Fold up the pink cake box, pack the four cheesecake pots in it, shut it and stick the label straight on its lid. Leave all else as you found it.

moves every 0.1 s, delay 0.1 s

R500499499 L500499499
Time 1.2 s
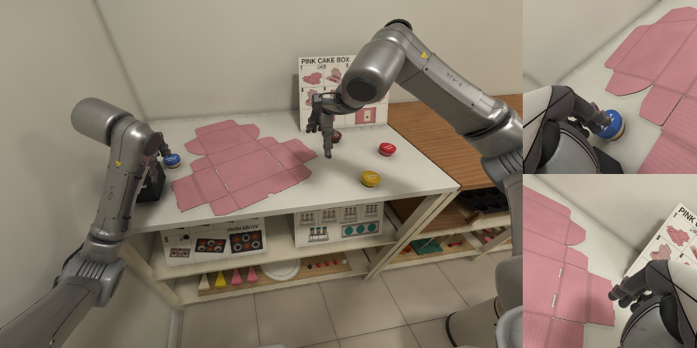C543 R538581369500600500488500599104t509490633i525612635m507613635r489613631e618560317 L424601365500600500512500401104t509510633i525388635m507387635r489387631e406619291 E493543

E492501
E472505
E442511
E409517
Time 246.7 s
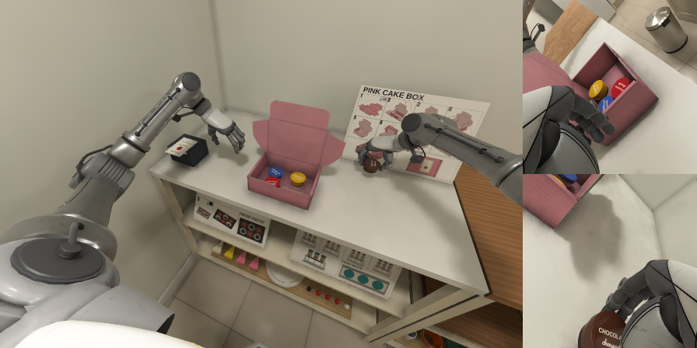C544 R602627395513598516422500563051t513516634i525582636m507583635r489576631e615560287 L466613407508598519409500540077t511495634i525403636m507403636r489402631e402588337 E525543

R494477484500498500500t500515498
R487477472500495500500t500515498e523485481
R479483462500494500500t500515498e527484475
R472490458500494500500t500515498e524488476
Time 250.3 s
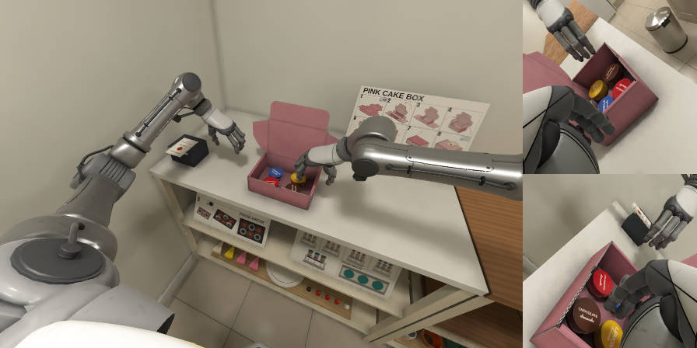C544 R546615364509598519409500541075t511505634i525596636m507596636r489597631e625549279 L466614407508598519409500540077t511495634i525403636m507403636r489402631e403588337 E525543

R553496489e523494474 Le503500502
R551497491e520496475
R541498494
R528497496
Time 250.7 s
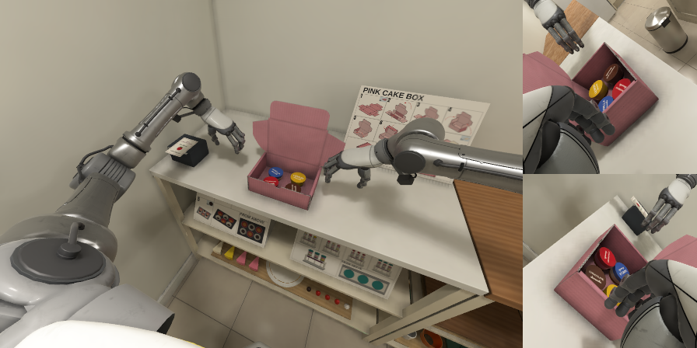C544 R567614360508598519409500541077t511504634i525597636m507597636r489598631e633547268 L466614407508598519409500540077t511495634i525403636m507403636r489402631e402588337 E525543

R514498497
R505499498
hold
hold
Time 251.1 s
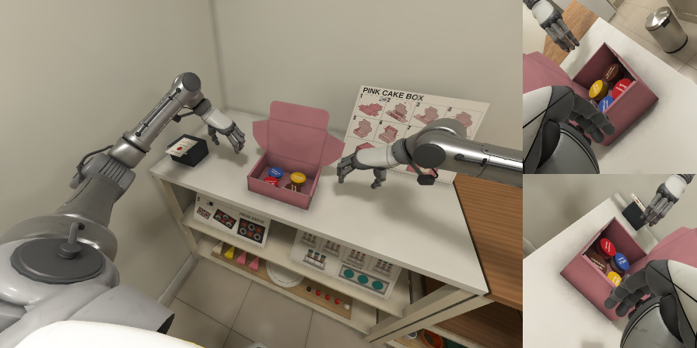C544 R573613360509598519409500541077t511504634i525597636m507597636r489598631e635546267 L466614407508598519409500540077t511495634i525403636m507403636r489402631e402588337 E525543

hold
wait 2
R501500499
hold
hold
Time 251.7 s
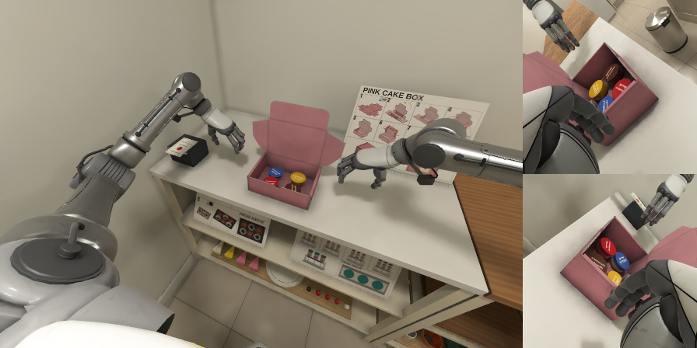C544 R573614360509598519409500541077t511504634i525597636m507597636r489598631e635547267 L466614407508598519409500540077t511495634i525403636m507403636r489402631e402588337 E525543

hold
R501498500500503502500t500499500i500502500r500499500 L501495498499498500500t500498500i500502500m500501500r500502500
R502497503499506505500t500503500i499500500m500499500r500498500 L503492497498495500500t500497500i500501500r500504500
R504496506498509509500t500499500i500501500r500499500 L505488495498492500500t500500499i500499500r500502500
R505496507498512511500t500503500i500498500m500498500r500498500 L506485494497489500500t500498500i500502500m500504500r500503500
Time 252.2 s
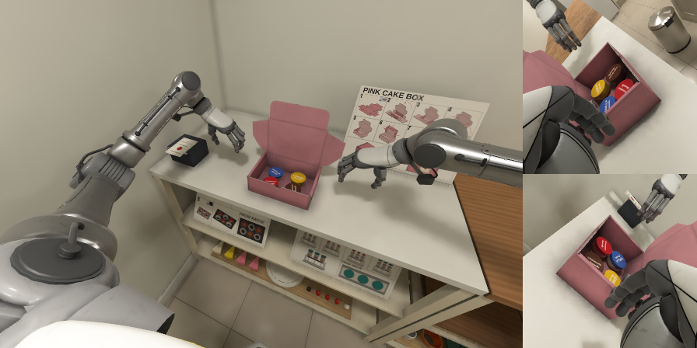C544 R573613361505598517412496547077t511505634i525598636m507597636r489597631e635548266 L467612407507598518407500536074t511494634i525404636m507404636r489404631e402588337 E525543

R506495508497514512500 L506482494496487500500t501496500i500503500r500503500
R505494509497514513500i500498500m500498500r500498500 L506482494496487500500t501495500m500505499r500504500
R505495509498514513500i500498500 L506482494496487500500t501496500i500503500m500503500r500503500
R505496509498514512500i500501500r500499500e501504499 L506483494496487500500t501496500i500503500m500504500r500504500
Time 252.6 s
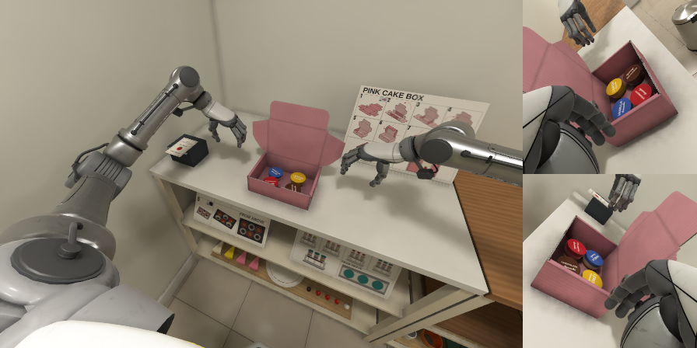C544 R575611365490599513425484564073t511507634i525596636m507595636r489595631e636551265 L469605404504599513402501518066t512490634i525406636m507409635r489408631e400586337 E525543

R505495509497514513500t500505500i500499500m500498500r500499500 L506482494497488500500i500503499
R506495508497514513500t500501500r500498500 L506482493497488500500t501496500i500504500m500504500r500504500
R506495508497514513500t500501500i500498500 L506482493496487500500i500505500
R506496508498515512500t500501500i500497500m500498500r500498500 L506483493496487500500t500497500i500502500r500504500
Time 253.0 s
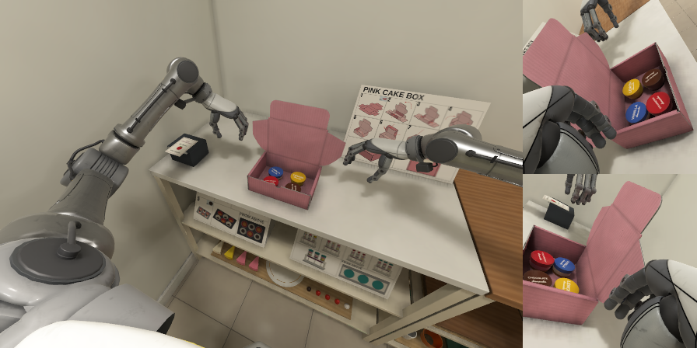C544 R576609369474596512443475578069t512509634i525595636m507593636r489593631e637551264 L471597402502600508400502499057t513485634i525411635m507413635r489413631e399584337 E525543

R505495508498515512500 L506482494496487500500t500500501m500501500r500501500
R505495508498514513500t500502500i500497500r500498500 L506483494496488500500t500497500i500503500m500504500r500503500
R505496508497514513500t500501500i500501500r500499500 L508483494496488501500t501496500i500505500r500503500
R505496508497515513500t500505499i500499499m500497499r500499500 L511481495497487501500t501495500i500505500m500505500r500504500
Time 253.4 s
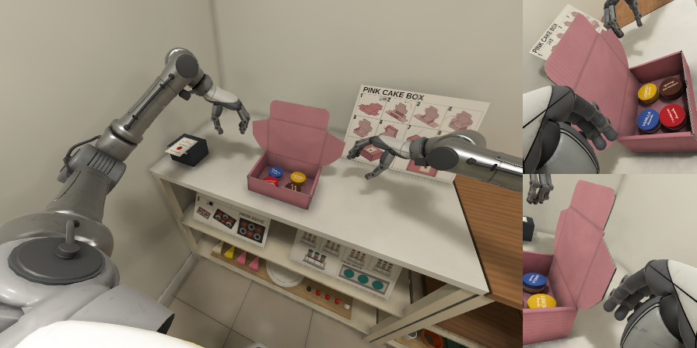C543 R578607374459590515467470589065t512511634i525592636m506591636r489591631e638552262 L474591400500600502402501480051t513483634i525414635m507416635r489416631e399581338 E525543

R504496508498514513500t500501500m500498500r500499500 L515480496499487500500t501496500i500505500r500503500
R504496507498514512500t500502500i500499500m500498500r500498500 L519479496500487499500t500496500i500502500r500505500
R504497507497514512500t500499500i500497500 L521479496500487500500t500499500m500501500r500501500
R504497507497515513500t500501500m500499500 L523479496500487500500t500497500i500503500m500504500r500503500
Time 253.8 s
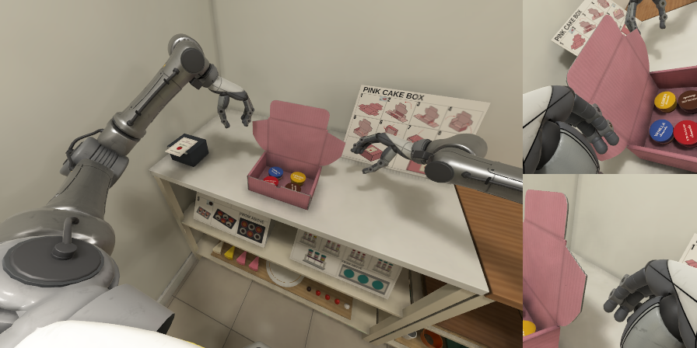C544 R579605378448583521491470595061t512513634i525591635m506589635r489590631e638556261 L480582399500600500408500461042t514478634i525420635m507420635r489421631e403578341 E525543

R504496507498515513500t500502500i500499500m500499500r500499500 L523479497500486500500t501496500i500505500m500505500r500503500
R504496507498515513500t500507499i500497500m500497499r500498500 L523479497501486500500t501495500i500505500m500505500r500505500
R504496508498514513500t500500499i500499500m500499500 L522479497501487500500t501496500i500505500m500504500r500504500
R503497508497514513500t500504500i500496500m500498500r500498500 L522479496500487500500t500497499i500502499m500501499r500505500
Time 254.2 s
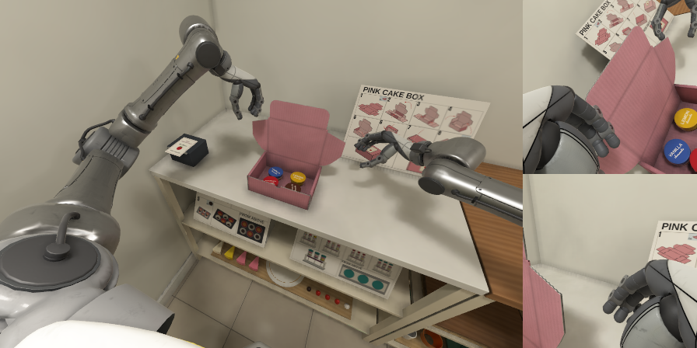C544 R580603382438573530517476595054t513517634i525588635m506587635r489588631e637572259 L490574398499600500418500443032t515473634i525425635m506426635r489425631e410573346 E525543

R503496507497515513500t500498500i500499500m500499500 L523479496500487500500t500499500i500501500m500501500r500501500
R504496507498515513500t500500501i500499500r500498500 L523479497501487500500t500497500i500503500m500503500r500503500
R504497507498515513500i500499500 L524480497501487500500
R503497508497514513500t500501500m500499500 L526483498501487499500t500499500i500501500m500501500
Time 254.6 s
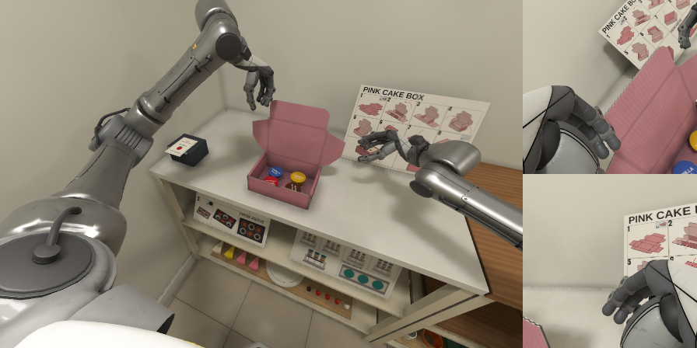C544 R582601386433562541541485590054t513516634i525586635m506586635r489586631e632586258 L499565397499600500430500429026t515470634i525428635m506429635r489429631e420568351 E525543

R501497508497514512500t500504499i500498500 L530489499500488499500t500495499i500502500m500501500
R498496508498513511500t500501500i500499500 L534494500500489500500t500501500i500499500m500499500
R491497509499510509500t500499500 L537497501501490501500t500496499i500502499m500502499
R484497511499506505500 L538498502501490500500t500501500i500501500m500501500
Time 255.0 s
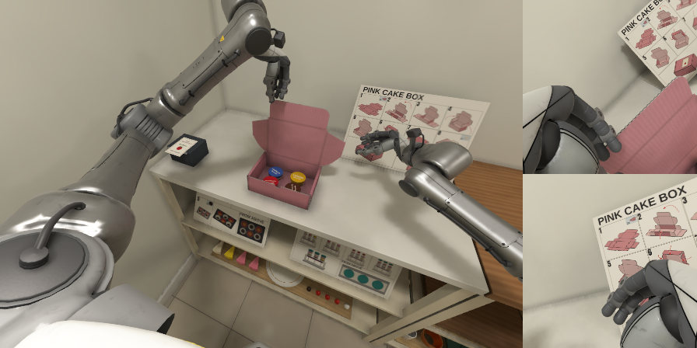C544 R582600391432552551559498581051t513518634i525584635m506585635r489586631e625596261 L513561397500600499444499417023t516468634i525429635m506429635r489430631e434564355 E525543

R476499512500503502500 L537499502501490500500t500498500
R472499511e480505518 L536499501501491500500t500494499i500503500m500501500
R477499508 L529500500501493500500t501489497i499506498m500503499
R484498505 L519499500500495499500t499503501i500499500m500499500
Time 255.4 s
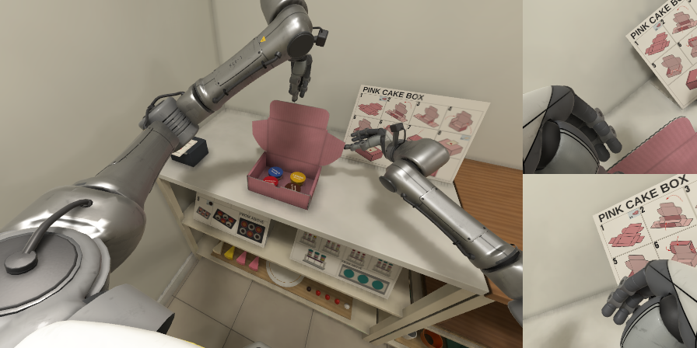C544 R573600396432550554562500578052t513517634i525584635m506585635r489586631e618599267 L528562399499600500456499410016t516463633i525432635m506431635r489430631e448562356 E525543

R491499502 L509500499m500499501
L503499499501499500500
L500499498501500500500
hold
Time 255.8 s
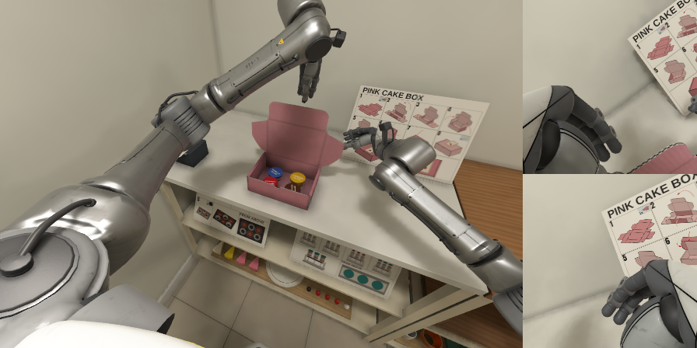C544 R570600397432550554562500578052t513517634i525584635m506585635r489586631e616600268 L532562399499600500459500409021t516468634i525430635m506430636r489430631e451562356 E525543

hold
L499499499
L498499500
hold
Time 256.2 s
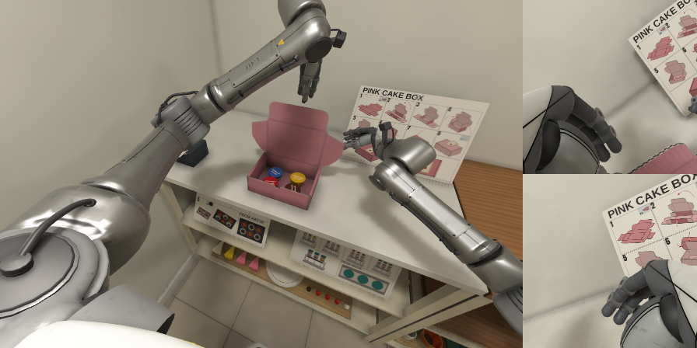C544 R570600397432550554562500578052t513517634i525584635m506585635r489586631e616600268 L532562399500600500459500409022t515468634i525430635m506431636r489430631e451562356 E525543

hold
hold
L499505498i500501501
L499512498t500498500i500500501m500502500r500501500
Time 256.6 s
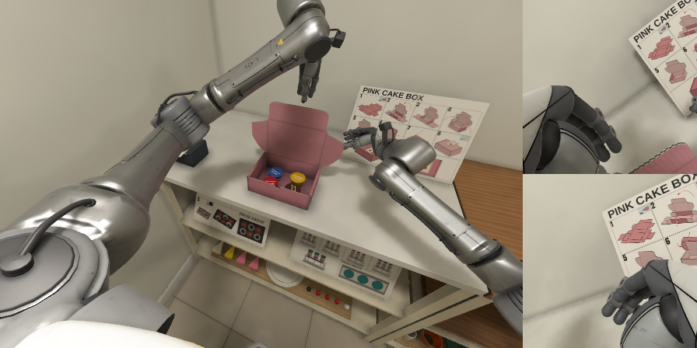C544 R570600397432550554562500578052t513517634i525584635m506585635r489586631e616600268 L532563399500600500459500409022t515468634i525430635m506431636r489430631e450563356 E525543

L499519497t501494500i500504500m500506500r500505500
L499524497i500507500
L499522497t501495500m500506500r500505500
L499516497t501496500i500506500m500506500r500505500
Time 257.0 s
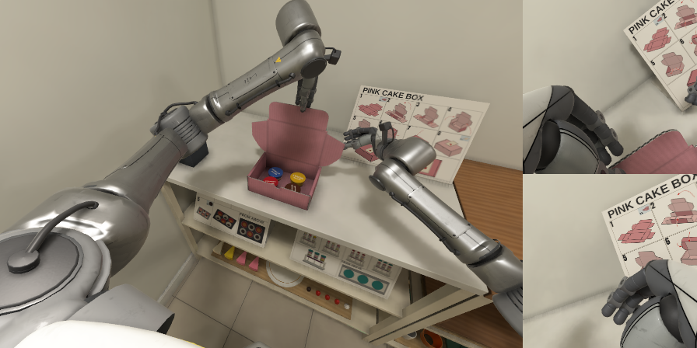C544 R570600397432550554562500578052t513517634i525584635m506585635r489586631e616600268 L531572399500600500459500409009t516462634i525436636m506437636r489435631e448569355 E525543

R499498498 L499507497t501496500i500507499m500506499r500505500
L499502498t501496500i500507499m500506499r500505500
R500499498 Lt501496500i500505500r500505500
L500499499t500494498i499502499m500501499r500506500
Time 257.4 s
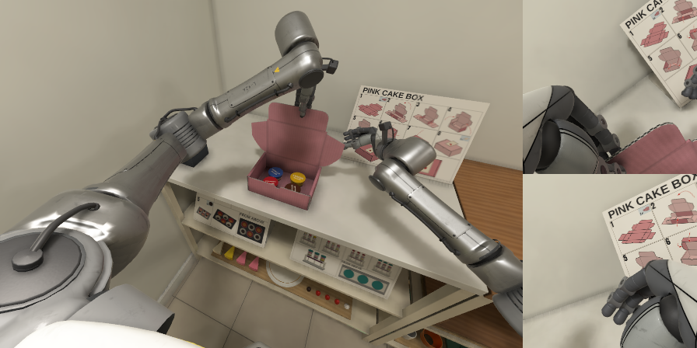C544 R570600397432550554562500578052t513517634i525584635m506585635r489586631e616600268 L531574398500600500459500409001t517459635i525443636m507443636r489441631e447570355 E525543

R499499498 L500500499t502482493i498508496m500504498r500505500
R498499497 L500502499t503471487i497514493m499507496r500504498
R496499492 L500504499t504469484i497516492m499509495r500506497
R492499487 L500505499t504469485i497516492
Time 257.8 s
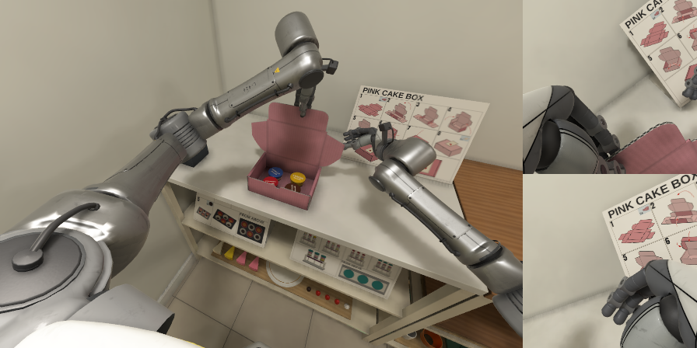C543 R569600396432550554562500578051t513517634i525584635m506585635r489586631e616601268 L531575398500600500458500409000t517457634i524444635m506443635r489444631e447571355 E525543

R486499482 L500505499t503470485r500505498
R481500480 L500505499t503470485i497516493m500508496
R477500482t500498500 Lt503469485
R474500487r500499500e492508502 Lt503470486
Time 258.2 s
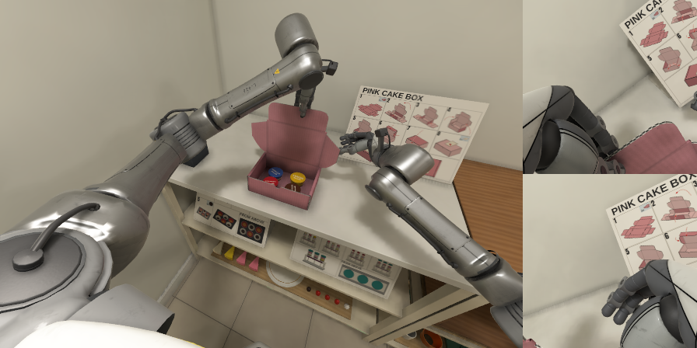C543 R562600389432550554562500578049t514520634i525584635m506585635r489586631e615606265 L531575399500600501458500409000t517457634i520444635m507444634r489444631e447571355 E525543

R471499495t499496500e488505508 Lt503470486
R470499501t500499501i500498500m500499500r500498500e484504512 Lt503469486m499508497
R474499504t499498501i500499500m500500501r500496500 Lt503469486
R480500505t500505500i500497500m500499500r500495500 Lt502469485
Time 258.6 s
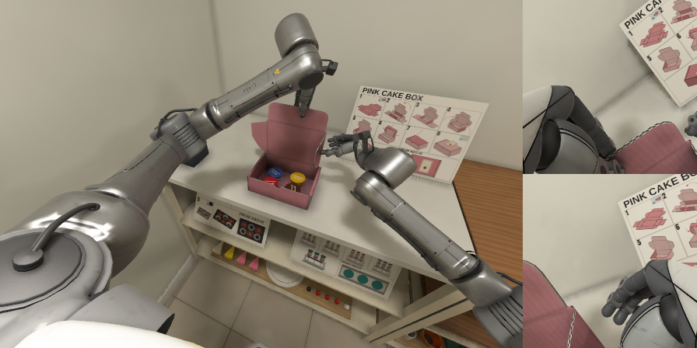C543 R551600388432550554562500578047t514521634i525583635m506584635r489583631e610608268 L531575399500600501458500409000t517457634i519444635m506444635r489444631e447571355 E525543

R488500504t501516497i499491499m500495499r500495500 Lt502469485i502517492
R493499503t501519496i499489499m500493499 Lt502469485
R496499502t502525493i499486497m500491498r500496500 Lt502470485
R496499502t501521493i499488497m500491498r500495500 Lt501469485
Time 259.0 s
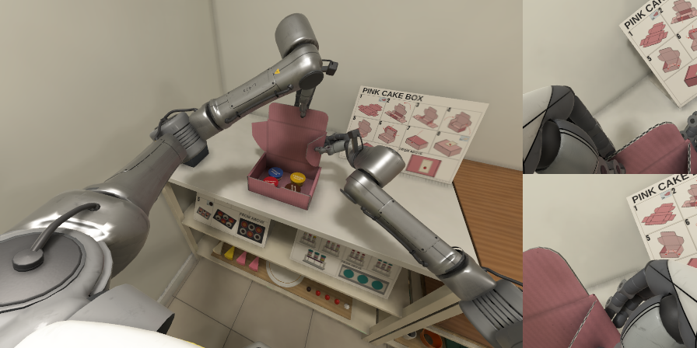C543 R547600389432550554562500579021t517537631i524571634m506577634r489578631e607608270 L531575399500600501458501409000t517457634i518444634m506444635r489444631e447571355 E525543

R496499502t500509498i500496499m500496500 Lt501470485
R496499501t499504500i500495500m500497501r500496500 L499505499t501470486
R497499501t498504500i500494499m500497500r500496500 Lt500470486
Rt499506498i500492498m500495499r500495500 Lt500470485r500505498
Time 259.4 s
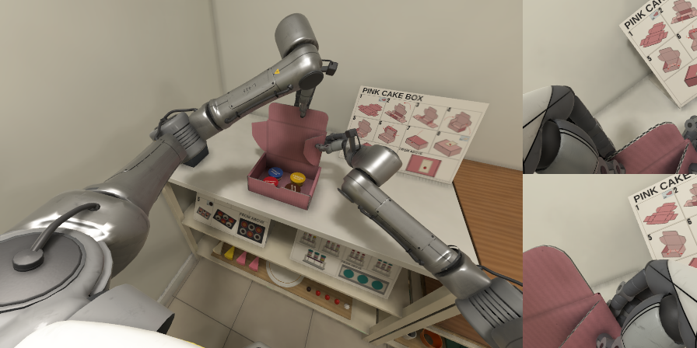C543 R547600390432550554562500578008t518545630i524567634m506571634r489572632e606609271 L531575399500600501458501409000t517457634i518444634m506444635r489444631e447571355 E525543

R498499502t499508497i499491497m500495499r500496499 Lt500469485
R499499502t499510497i499491498r500495499 Lt500470486i502518492
Rt499511496i499491498m500496500 Lt499470486
R500500501t499512495m500496499 Lt499470486i500515493
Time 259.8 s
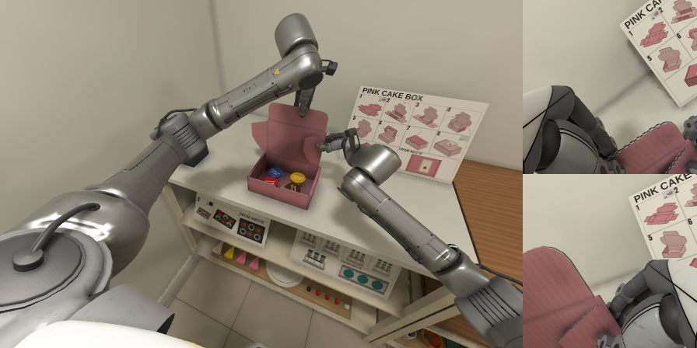C543 R547600391432550554562500578002t518547630i524563633m506567633r489569631e606608271 L531575399500600501458501409000t517458634i525445635m506444635r488444631e447571355 E525543

R500500501t500514494i499490497m500495499r500496499 Lt499469485i497510495
R500500501t500516494 Lt499470485i498512494
R500500501t500517492i499489496 Lt499470485i500515493
R500500501t500519492i499488496m500495499 Lt499470486i498513494
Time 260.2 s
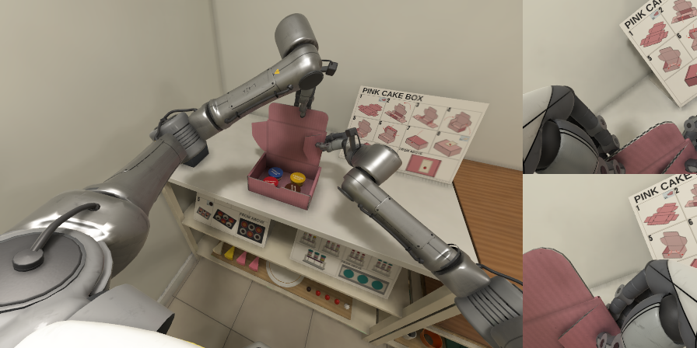C543 R547600391432550554562500578001t518547631i524562633m506566634r489568631e606608271 L531575399500600501458501409000t517457633i526444635m506444635r488444631e447571355 E525543

Rt500520490i499487495m500494498 Lt499470486i497511496
Rt500521490 Lt499470486i496510496
Rt500521490i499487495m499494498r500497499 Lt498470486i497512495
Rt500521490 Lt498470486r500506497
Rt500521490i498487495 Lt498470486
Rt500522490 Lt498470486
Rt500522490 Lt498470486r501505498
Rt500517492i499490496m500495498r500498499 Lt498470486
Rt500506498i500496499m500498500r500499500 Lt498470486
Rt500499500i501500500m500501500r500501500 Lt498470486
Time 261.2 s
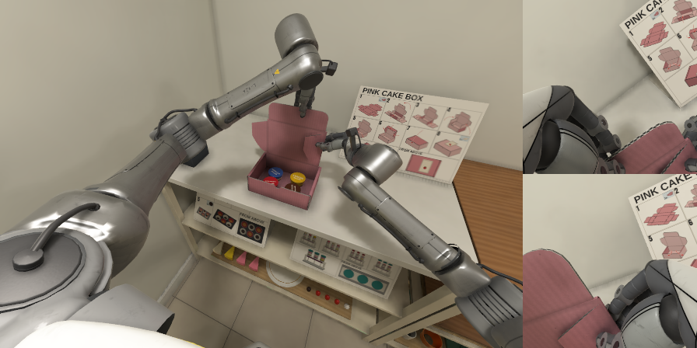C543 R547600391432550554562499578003t518545632i525562634m506566635r489568631e606608272 L531575399500600501458501409000t517457634i526444635m506444635r489444631e447571355 E525543

Ri500501500 Lt498470486
Rt500499500r500501500 L500505499t498470486
Ri499501500m500501500r500501500 Lt498470486
Rt500498500i500503500m500503500r500503500 Lt498470486
Rt498490500i500508500m500507500r500507500 Lt498470486
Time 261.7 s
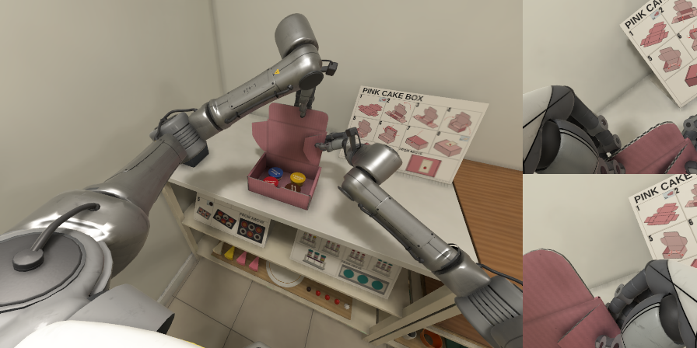C543 R547600391432550554562500578007t517543632i524564634m506567635r489570631e606608272 L531575399500600501458501409000t517457634i526444635m506444635r489444631e447571355 E525543

Rt497485502i500509501 Lt498470486
Rt497484502i500506501r500503500 Lt498470486
Rt498487502m500501501r500499500 Lt498471486
Rt499492501 Lt498471486r500506497
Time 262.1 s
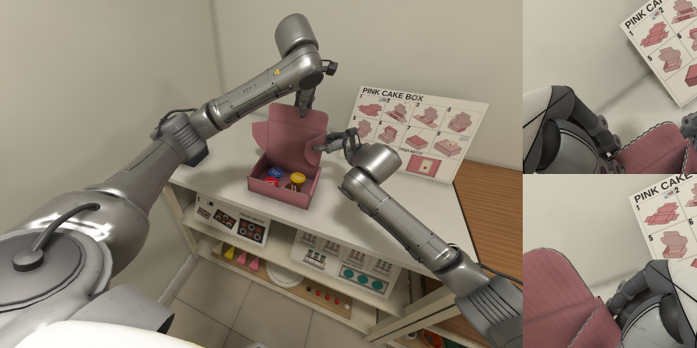C543 R547600391432550554562500578033t514525634i524573635m506573635r489575631e606608272 L531575399500600501458501409000t517457633i526444635m506444635r489444631e447571355 E525543

R500499500r500499500 Lt498471486
R501499501t500499500 Lt498471486
Ri501502500m500501500r500501500 Lt498470486r500505498
R501500500t500502500 Lt498471486i496513494
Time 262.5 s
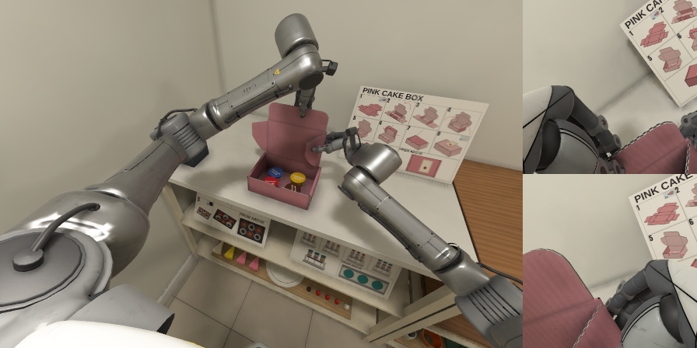C543 R547600392432550554562500578037t514520634i524573635m506573636r489574631e606608272 L531575399500600501458501409000t517457633i526444635m506444635r489444631e447571355 E525543

R503500499t500501500i500504500m500504500r500504500 Lt498471486
R508500495r500503500 Lt498471486
R514499491i500503500r500503500 Lt498471486
R519499487t500501499m500502499r500502500e517497487 Lt498471486i498514493
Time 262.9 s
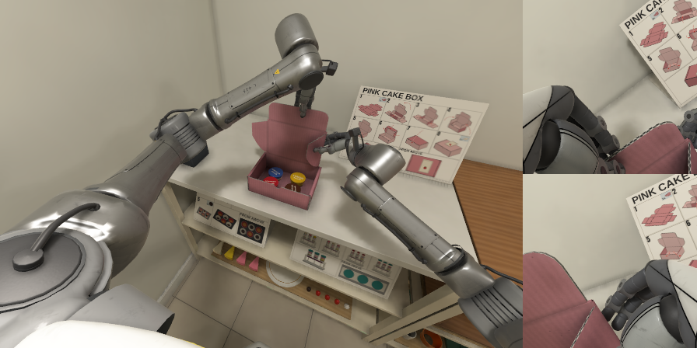C543 R551600390432550554562500578041t514520634i525577635m506577636r489578631e608608269 L531575399500600501458501409000t517457633i524444635m506444635r489444631e447571355 E525543

R523499485t500502499e520496485 Lt497471486
R525500485m500501500e520497483 Lt497471486i498513494
R526500486t500501500e519497483 Lt497471487
R522499489e515496486 Lt497471486i497512495
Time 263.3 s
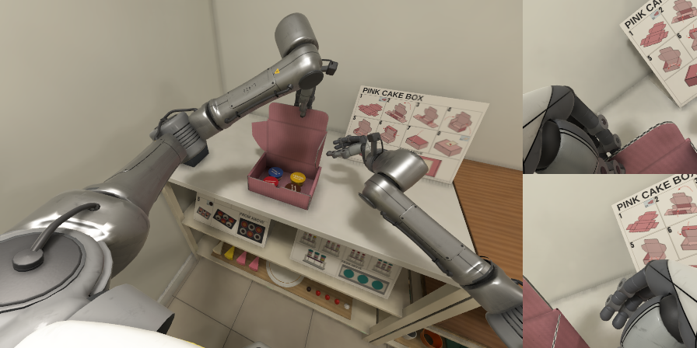C543 R561600384432550554562500578041t514522634i525578635m506579635r489579631e617607262 L531574399500600501458501409000t517457634i526444635m506444635r489444631e447571355 E525543

R515499492e511496490 Lt497471486
R507500495 Lt497471486i496512495
R502500498 Lt497471487
Lt497471486
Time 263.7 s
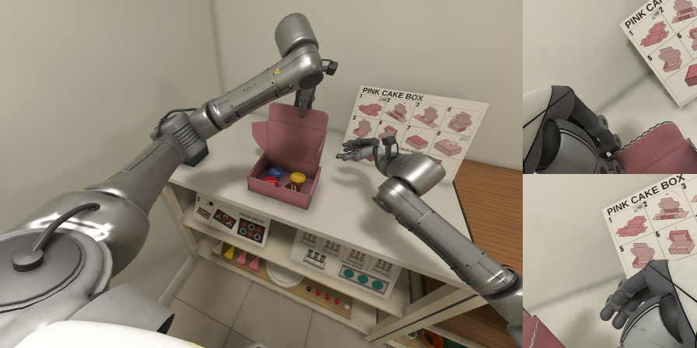C543 R565600382432550554562500578040t514523634i525578635m506579635r489579631e620606259 L531575399500600501458501409000t517457633i525444635m506444635r489444631e447571356 E525543

Lt497471486i497513494
Lt497471487
Lt497471486
R499500500 Lt497471486
Lt497471486
Lt497471486r500506497
R500500500 Lt497471486
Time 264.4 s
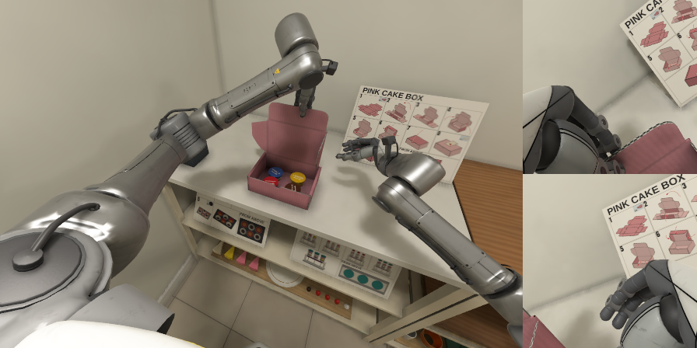C543 R565600382432550554562500578040t514523634i525578635m506579635r489579631e620606259 L531575399500600501458501409000t517458633i526444635m506444635r489444631e447571355 E525543

Lt497471486
Lt497471486r500505498
R500497498499500500500t500502500i500498500m500498500r500498500 Lt498485494i498506497m500504498r500502499
R501493495498499498500t500504500m500499500 L500504499t500499500i500500501m500501500r501500500
R503486492498498496500t500500501i500499500r500499500 L500503499t500501500i500499500m500499500r500499500
R504480488496497495500t500502500i500497500m500497500r500497500 L500501498m500499500
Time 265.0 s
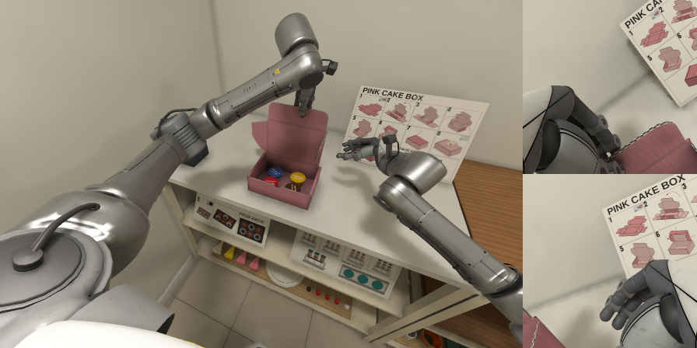C543 R565599381433552552561500579036t514525634i525577635m506578635r489578631e622603259 L531575399500600500458500409000t517459634i526443636m506444635r489444631e447571355 E525543

R503475486495496494500t500502500i500499500m500499500r500496500 L499498498t500500499i500499499m500499500r500499500
R502472486495495493500t501511498i499494499m500497499 L499494498i500498500m500498500r500498500
R500471492496495493500t500501500i500499500m500499500r500499500 L498487498t500502500i500496500m500496500r500496500
R498470500496496494500t500501500i500498500m500496500r500498500e508463515 L497478499500499499500t499507500i500492500m500492500r500491500
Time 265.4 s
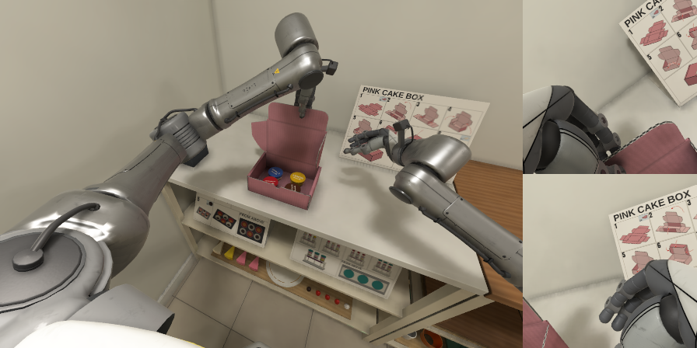C544 R567589375435561545557500582027t515531633i524572635m506575635r489574631e629590261 L531574398500600500459500409003t517460633i526441635m506441635r489442631e447570355 E525543

R495470507496497495500t500500501i500498501r500497500e503462520 L490476505499499497500t499504500i500495500m500495500r500494500
R494470510496497495500t500505499i500498500m501500500r500498500e498466522 L478481513498498494500t499505500i499494500m500494500r500493500
R494470511497498494500t501513497i499493498m500498499r500498500e496467521 L466490521496498491500
R493470510497498494500t500500501i500499500m500497500e494469520 L457500525495497489500t499506501i499494501m500494501r500494500
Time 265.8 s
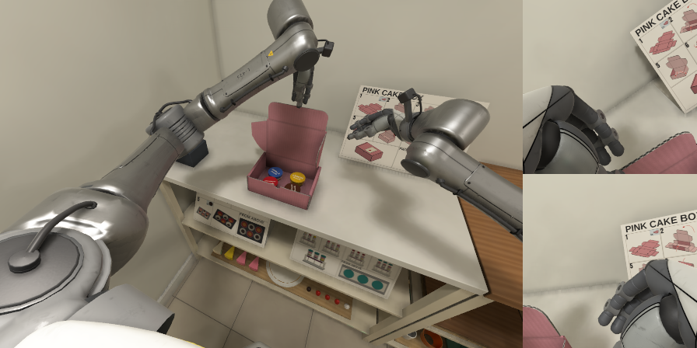C543 R565577378438568539553500585023t516533633i525570635m507573635r489571631e629575269 L525565402506600498461501408017t516466633i525434635m506434635r489433631e441567356 E525543

R491472510497498494500t499501500i500498500m500499500e491471521 L453506527495497488500t499504501
R488476511497497495500t499494502i501503501m500501501 L453508528496497487500t499506500i500494500m500494500r500494501
R484481511497498495500i500501501m500499501 L454507529496496487500t500503500i500497500m500497500r500497501
R479487511497498494500 L454507528495496487500t499505500i500495500m500495500r500495500
